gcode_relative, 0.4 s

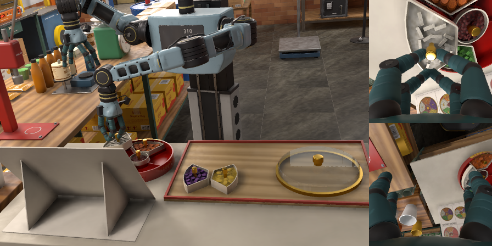R 351 -321 330, 0 0 -100, 0 100 0, 112, tips 19 -66 131, 19 66 131, -19 66 131, -19 -66 131. L 483 -123 110, 11 -2 -99, 26 97 1, 9, tips 19 14 129, 19 -12 130, -19 -5 130, -19 4 130. Base. Camera 1523 802 751, -78 -47 -42, -46 88 -12

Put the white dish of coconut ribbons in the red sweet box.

T1 G91 G1 X0.1 Y0.6 Z0.1
T2 G91 G1 X-0.3 Y0.0 Z-5.9 A0.1 B0.0 C0.2 S0.0
T2 M100 (thumb) -0.8 0.9 1.7
